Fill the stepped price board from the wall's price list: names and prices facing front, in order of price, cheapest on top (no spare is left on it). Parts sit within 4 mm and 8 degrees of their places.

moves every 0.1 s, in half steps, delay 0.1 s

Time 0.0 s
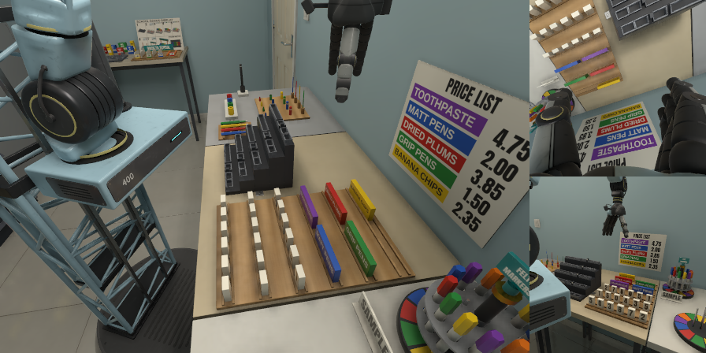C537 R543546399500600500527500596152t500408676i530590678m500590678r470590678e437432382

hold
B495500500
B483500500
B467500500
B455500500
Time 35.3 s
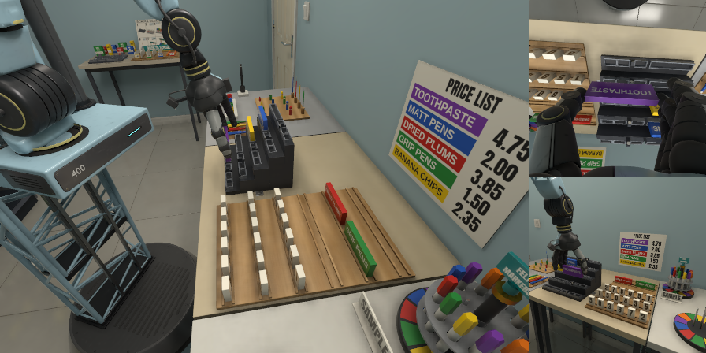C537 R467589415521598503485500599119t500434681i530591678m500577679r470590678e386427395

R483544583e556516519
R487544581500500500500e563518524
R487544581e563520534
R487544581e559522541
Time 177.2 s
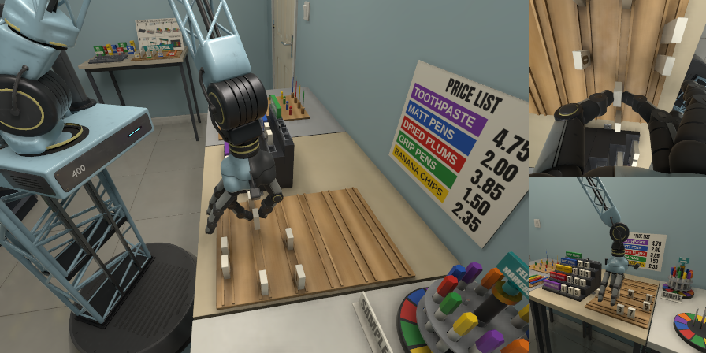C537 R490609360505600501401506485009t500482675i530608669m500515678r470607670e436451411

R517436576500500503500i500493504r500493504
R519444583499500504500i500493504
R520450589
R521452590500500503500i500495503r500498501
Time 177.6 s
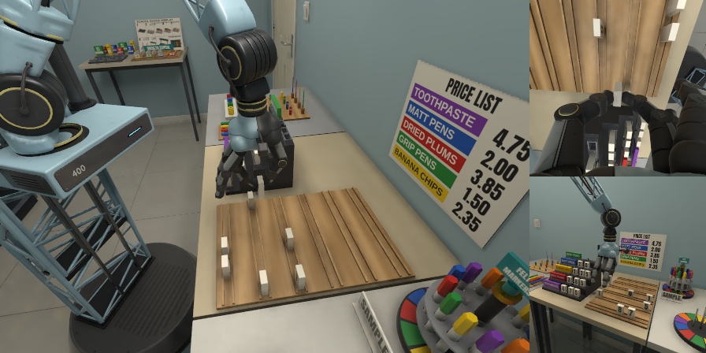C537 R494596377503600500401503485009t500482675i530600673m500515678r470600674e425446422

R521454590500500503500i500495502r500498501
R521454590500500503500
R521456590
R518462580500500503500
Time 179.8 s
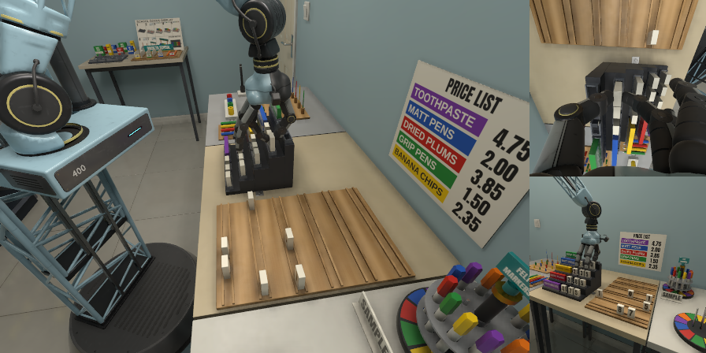C537 R501587411505600502401505486009t500482675i530594676m500515678r470598675e413444437

R500512500
R500508500
R500504500
hold
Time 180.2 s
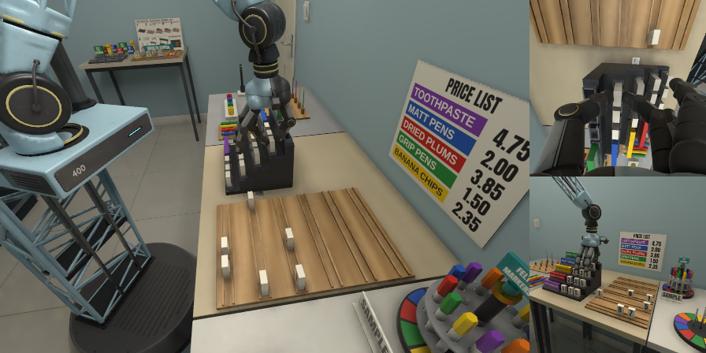C537 R501589411505600502401505486009t500482675i530594676m500515678r470598675e414445437

hold
R498502499t500504498m500493497
Rt500499500m500499500
R497502500m500501500
hold
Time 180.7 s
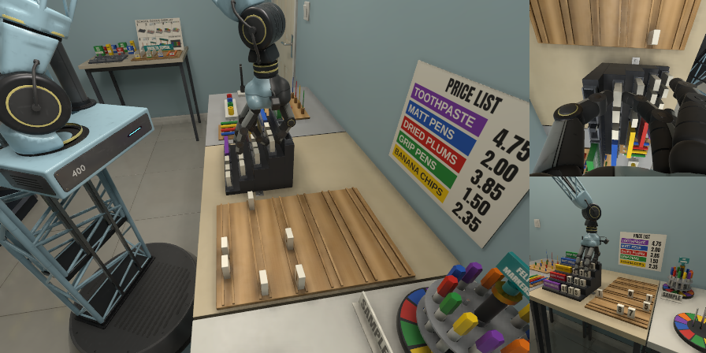C537 R501589411505600502401505486011t500481675i530594676m500515678r470598675e414445437

Rt500499500m500501500
R498500499i500502499m500502500r500502499
R498498499t500495500i500504498m500505500r500503498
R498494499t500495500
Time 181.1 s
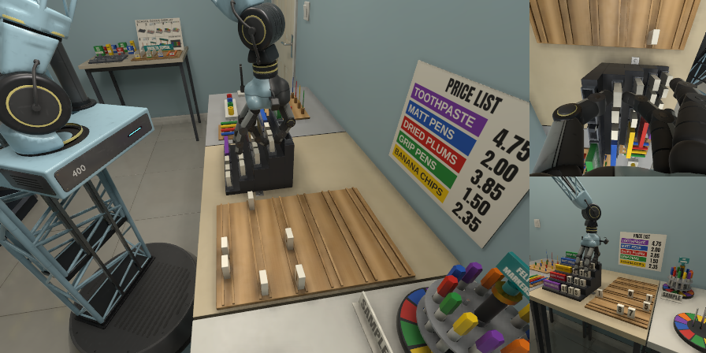C537 R501590411505600502401505486014t500480675i530595676m500517678r470599675e414445437

R500484500t500497500i500510495r500509495
R500474497t500498500
R492466484i500513493r500511493
R483468469i500515491r500513491
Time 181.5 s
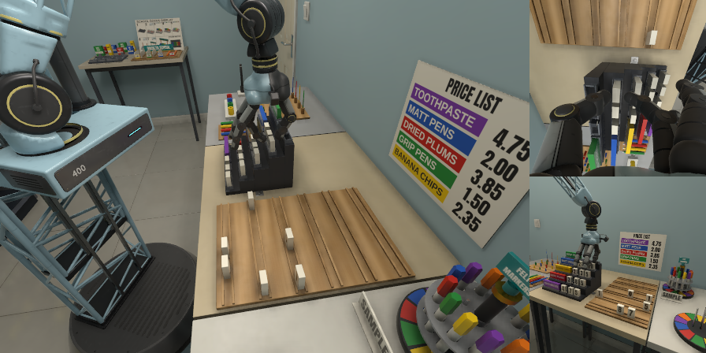C537 R500585410505600502401505486021t500476675i530604671m500521678r470607670e412443436

R472488448i500516490r500513490
R464514429i500511492r500511491e498490473
R460536421498498499500i500508494r500507494e514498475
R461550424e525504474
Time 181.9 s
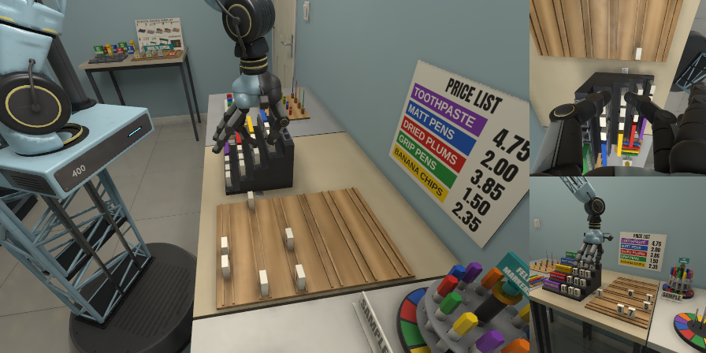C537 R494585398505600502401506486022t500476675i530620661m500521678r470621660e409440430

R466566433i500503497r500503498
R472576445t500500501
R480578464497500500500i500501499
R488572480
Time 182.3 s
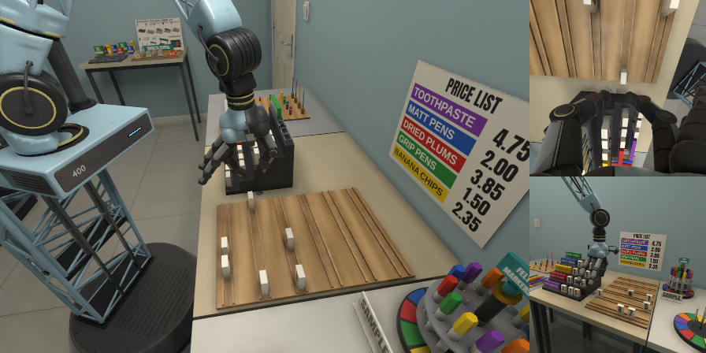C537 R487600384505600502401506485022t500476676i530624658m500521678r470625657e417442425

R495552491
R498532496
R498514499500500500500
hold
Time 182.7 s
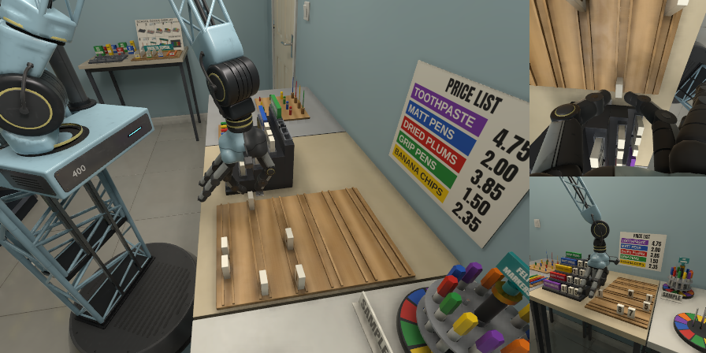C537 R486610382505600501401505485022t500476676i530625657m500521678r470625657e427447423

hold
hold
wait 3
R502510501
R502522501
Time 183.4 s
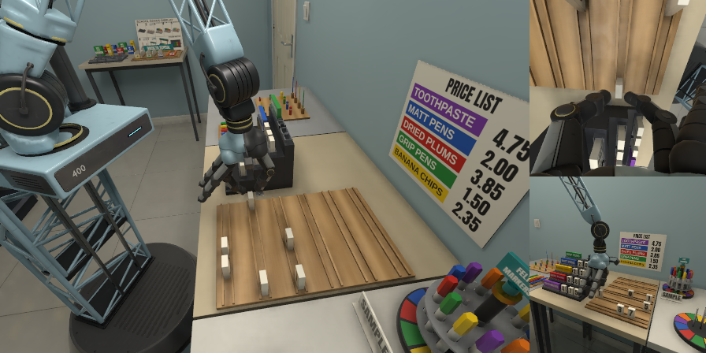C537 R486610382505600501401505485022t500476676i530625657m500521678r470625657e427448423

R502528501
R500526500
R500518500
R500512500
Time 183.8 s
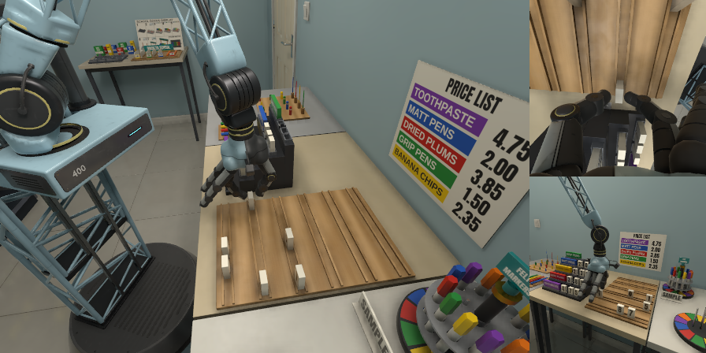C537 R486615383505600501401505485022t500476676i530625657m500521678r470625657e431450423

hold
hold
R500500500
hold
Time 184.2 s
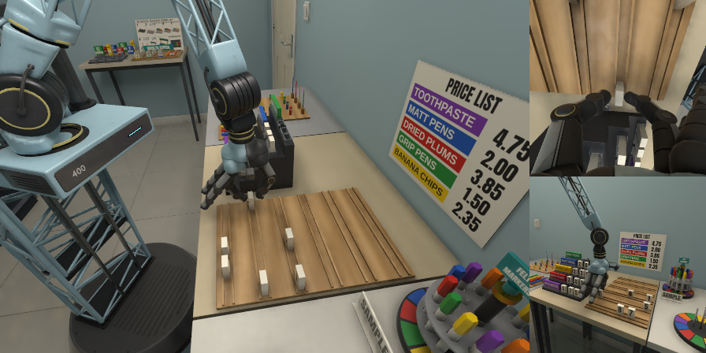C537 R486617383505600501401505485022t500476676i530625657m500521678r470625657e433451422

Rt500503500m500498500
Rt500506500m500495500
Rm500495500
Rt500506500m500495500
Rt500506500m500495500
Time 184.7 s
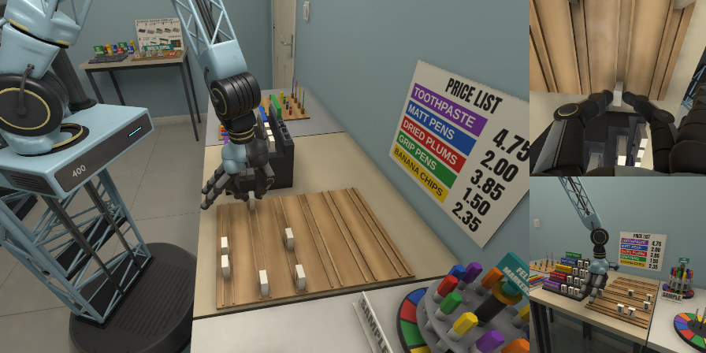C537 R486617383505600501401505485013t500481676i530625657m500517678r470625657e433451422

Rt500502499m500498499
Rt500504498i500498502m500492497r500498501
Rt500507496i500493506m500486494r500495505
R500498500t500509496m500484493r500492506
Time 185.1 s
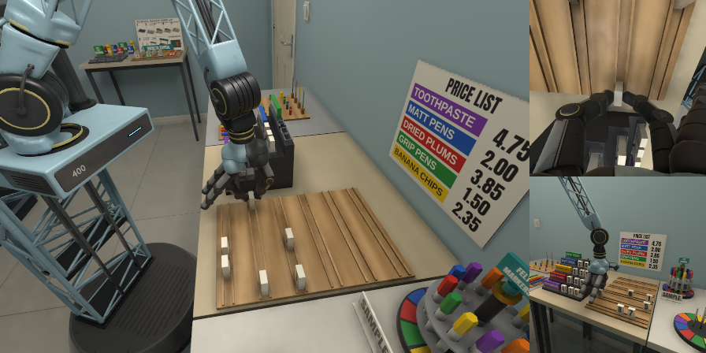C537 R486617383505600501401505485010t500483676i530624658m500517678r470623658e433451422

R500484500i500492506r500492506
R500466500t500509497i500492506r500492506
R505438504i500492506r500492505
R513416513i500492505r500492505
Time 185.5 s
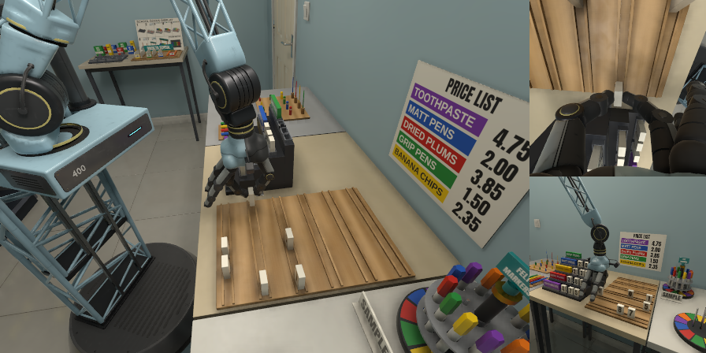C537 R486612383505600501401505485009t500483676i530614665m500516678r470614665e430449423

R524404524500500503500i500492505r500492505
R539404535499500504500i500492505r500492505
R550410547i500492505r500492505
R557418554i500492504r500492504
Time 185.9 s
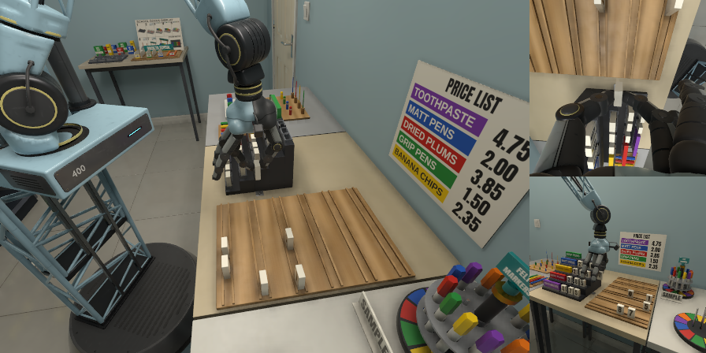C537 R493592389504600501401504485009t500484676i530605672m500516678r470605671e417443427

R561424558500500503500r500491504
R563428562
R560434572500500503500i500496502
R550444582
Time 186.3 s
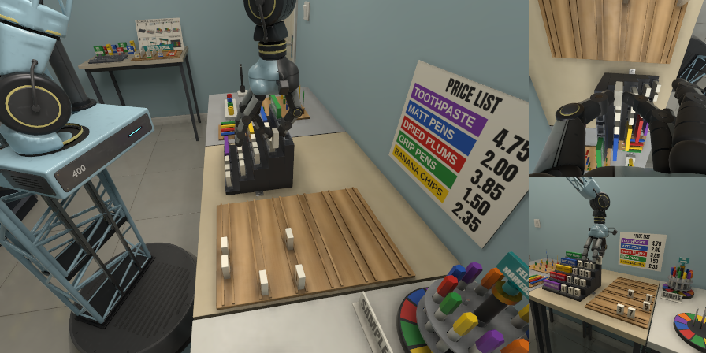C537 R506575402502600501401502485009t500484676i530598675m500516678r470595675e412442433

R533466597499500502500
R518488608
R500504604
R492514588502500501500
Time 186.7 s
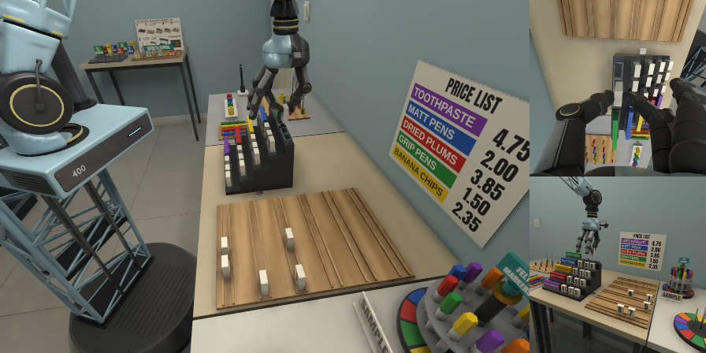C537 R512569423501600500401501485009t500484676i530595677m500516678r470595676e411445441

R490514561
R495510539
R496504518e497504513
hold
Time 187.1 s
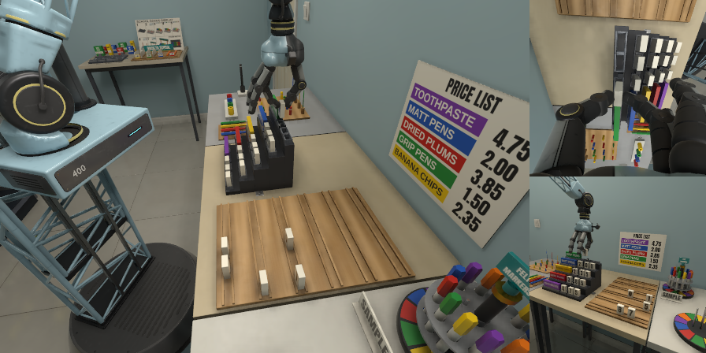C537 R510572435501600500401500485009t500484676i530595677m500516678r470595676e409447446

hold
hold
hold
hold
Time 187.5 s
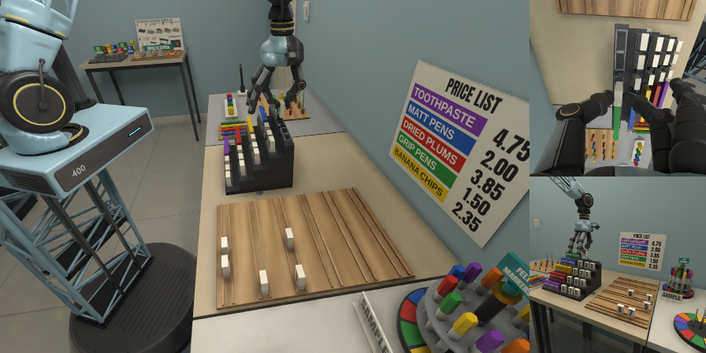C537 R510572435501600500401501485009t500484676i530595677m500516678r470595676e409447447

hold
R498510499499498494500
R494520498500498487500
R493522499500498490500
R496518499499500494500
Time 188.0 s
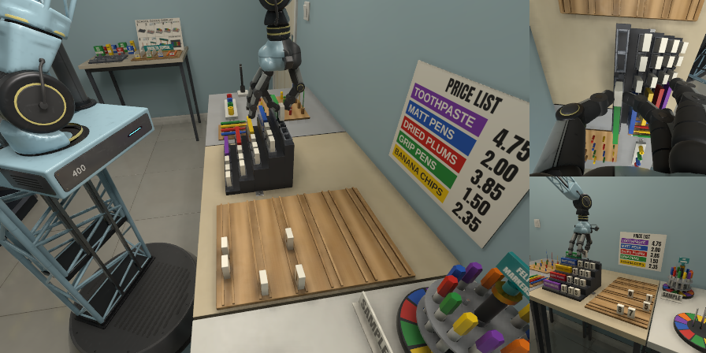C537 R509575435506600500401506484009t500484676i530595677m500516678r470595676e407446447

R500518500500500497500
R499514502
R500512500
R500512500
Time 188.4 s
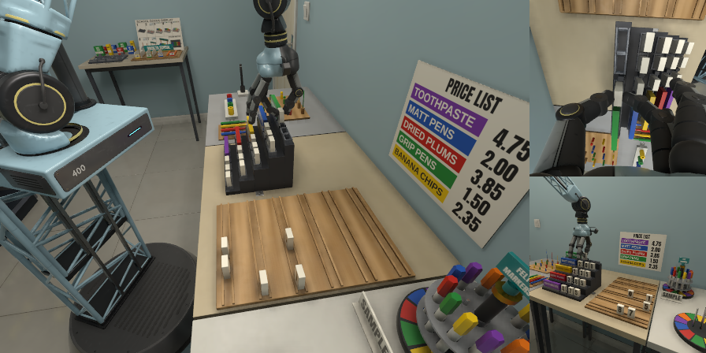C537 R509578435508600500402508484009t500484676i530595677m500516678r470595676e407446448

R500510500
R500508500
hold
hold
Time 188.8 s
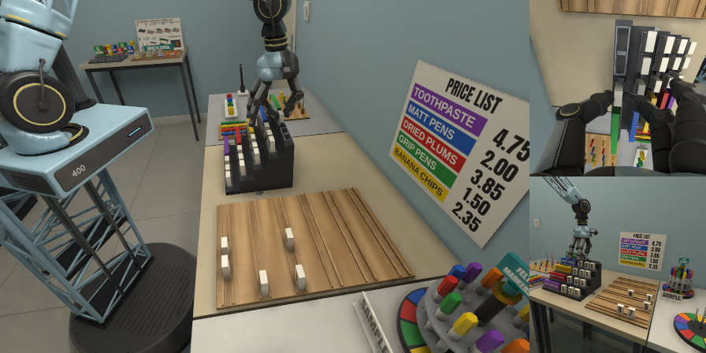C537 R509580435508600500402507484009t500484676i530595677m500516678r470595676e408447448

hold
R498500499t500504498m500492497
Rt500499500m500499500
R498502499m500501500
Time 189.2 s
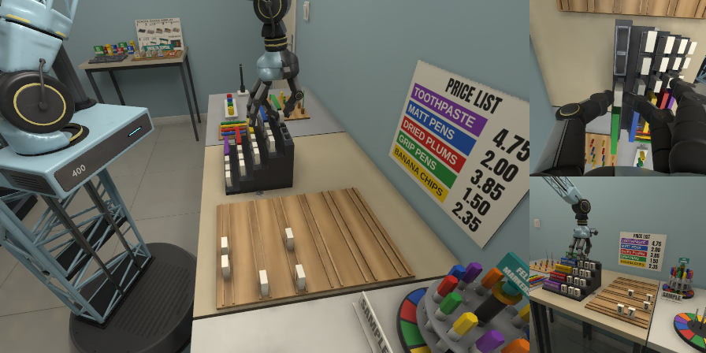C537 R509580435508600500402507484009t500483676i530595677m500516678r470595676e408447448

R498502499
Rt500499500m500501500
R498500499t500498500i500502499m500501500r500502499
R498498499t500494500i500504498m500505500r500504498
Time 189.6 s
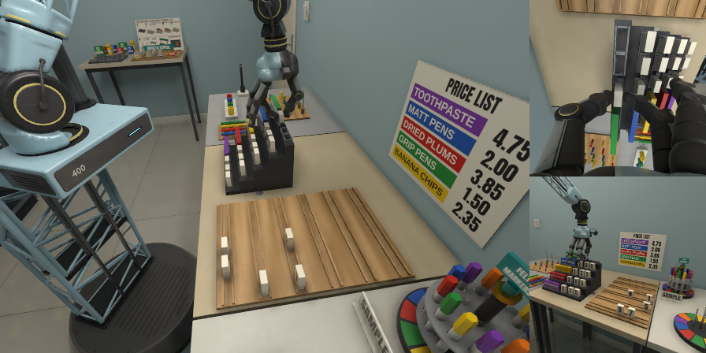C537 R509581435508600500402507484013t500481676i530595677m500518678r470595676e408447448

R498494499t500494500i500516491r500516491
R498482499t500496500i500517490m500503500r500520489
R501472496i500516490r500517490
R504468472i500515489r500515490
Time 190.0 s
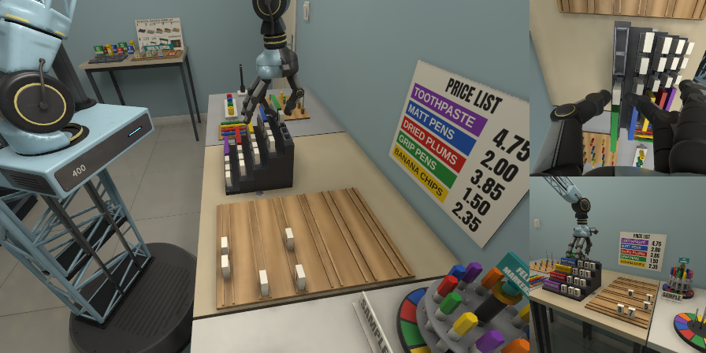C537 R509578435508600500402508484022t500476676i530609669m500522678r470611667e407446448

R509470446i500512491r500510492
R514478420i500509493r500507494
R515490403i500505496
R511504395r500505496
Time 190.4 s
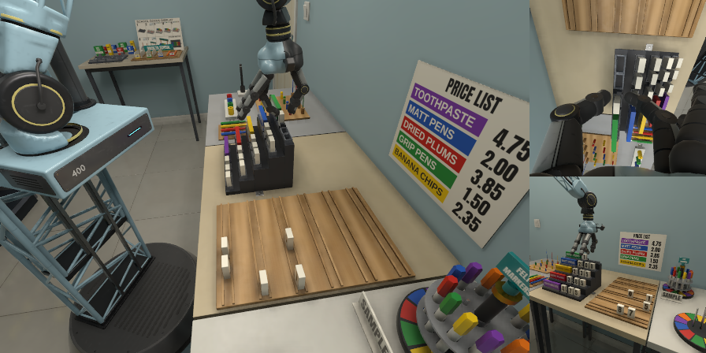C537 R511573422508600500402508484022t500476676i530623659m500522678r470620661e408444442

R505512392r500505496
R498520395i500501499
R493526398499502502500
R489532400
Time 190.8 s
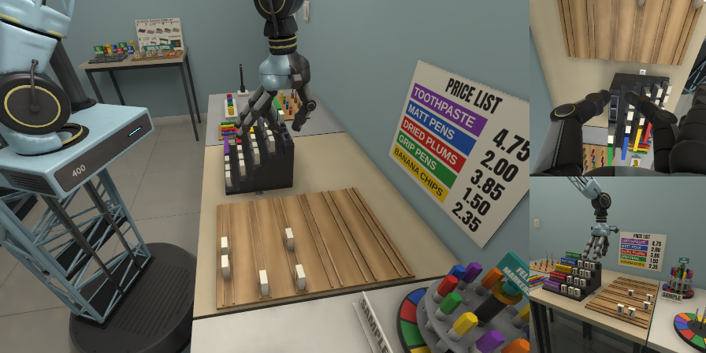C537 R511576399507600500402507484022t500476676i530624657m500522678r470624658e415444434

R486536401500500500500
R482540402
R481542401
R480542406499500502500
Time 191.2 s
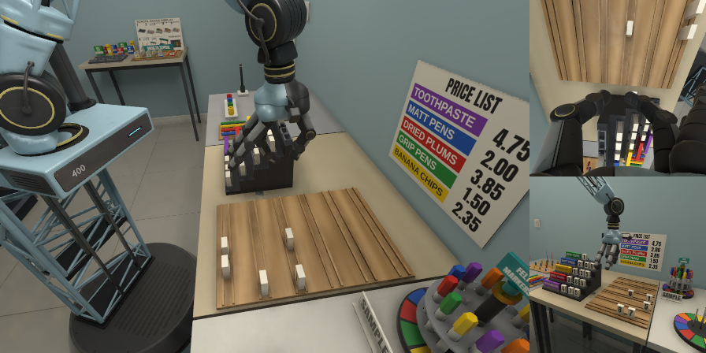C537 R508584377507600501401507484022t500476676i530625657m500522678r470625657e423445425

R480542406
R480542406
R478542404
R478542404
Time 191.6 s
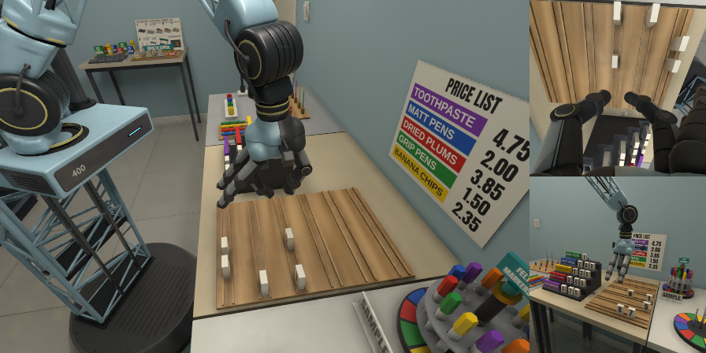C537 R504594356506600501401506484022t500476676i530625657m500522678r470625657e432449415

R478544404500502500500
R480544406e545530446
R481542407500500500500
R481536414
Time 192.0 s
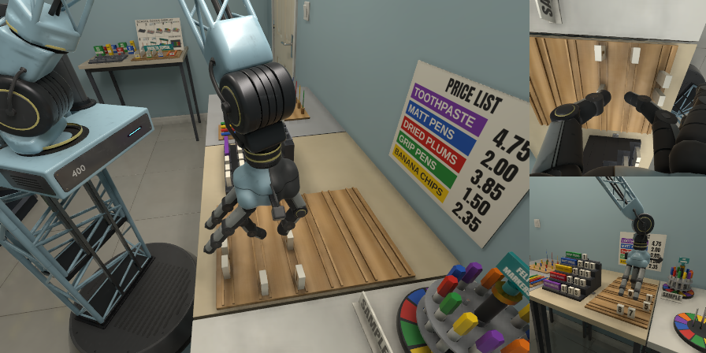C537 R499603336505600501401505485022t500476676i530625657m500522678r470625657e441454403

R484532426
R488522450
R492514471
R495504486
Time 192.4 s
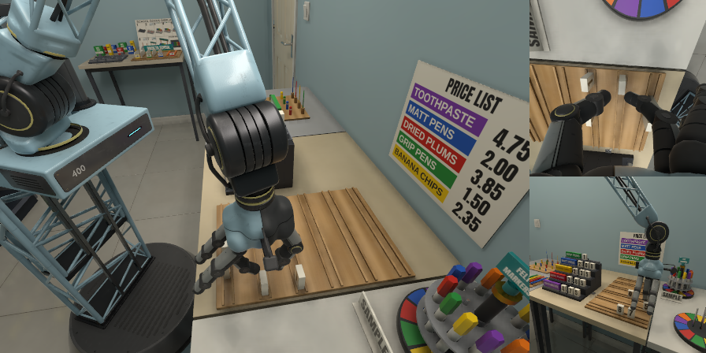C537 R496610322505600501401505484022t500476676i530625657m500522678r470625657e447459392

hold
R502500501
hold
R500500500
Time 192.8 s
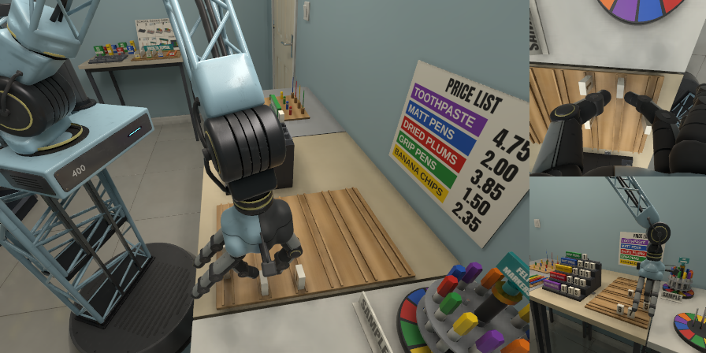C537 R496610321505600501401505484022t500476676i530625657m500522678r470625657e448460390

hold
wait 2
R497512500
R497522500499502502500
R497528500
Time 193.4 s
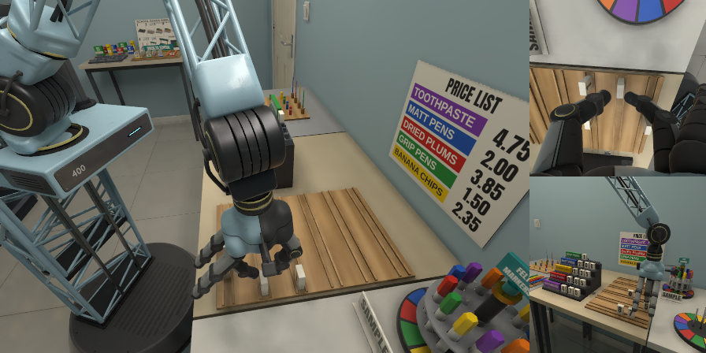C537 R495611321505600501401505484022t500476676i530625657m500522678r470625657e448460390

R497528500
R498522499
R500514500
R500506500
